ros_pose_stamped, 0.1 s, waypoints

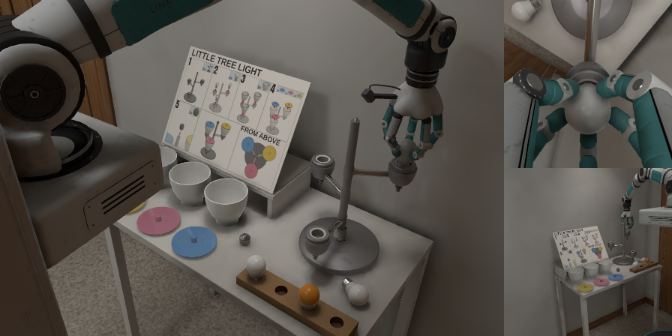R 690 -305 305, 0 0 -100, 91 -42 0, 39, tips 0 -28 146, 26 -9 146, 16 22 147, -15 22 146, -27 -8 147. Base. Camera -235 -526 845, 69 46 -55, 56 -83 0
pose: {position: {x: 0.6897, y: -0.3054, z: 0.3050}, orientation: {x: -0.841, y: -0.540, z: 0.002, w: 0.000}}
gripper: {position: 0.0386}
thumb: {thumb_x: 0.0000, thumb_y: -0.0276, thumb_z: 0.1460}
index: {index_x: 0.0259, index_y: -0.0090, index_z: 0.1463}
middle: {middle_x: 0.0164, middle_y: 0.0219, middle_z: 0.1466}
ring: {ring_x: -0.0155, ring_y: 0.0220, ring_z: 0.1462}
little: {little_x: -0.0266, little_y: -0.0081, little_z: 0.1467}
base: {forward: 0.0000, left: 0.0000, turn_left: 0.000}

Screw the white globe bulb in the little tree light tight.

pose: {position: {x: 0.6896, y: -0.3051, z: 0.3043}, orientation: {x: -0.967, y: -0.256, z: 0.003, w: 0.001}}
gripper: {position: 0.0241}
thumb: {thumb_x: 0.0000, thumb_y: -0.0202, thumb_z: 0.1427}
index: {index_x: 0.0147, index_y: -0.0047, index_z: 0.1408}
middle: {middle_x: 0.0086, middle_y: 0.0118, middle_z: 0.1410}
ring: {ring_x: -0.0087, ring_y: 0.0117, ring_z: 0.1408}
little: {little_x: -0.0137, little_y: -0.0043, little_z: 0.1402}
base: {forward: 0.0001, left: -0.0005, turn_left: 0.000}
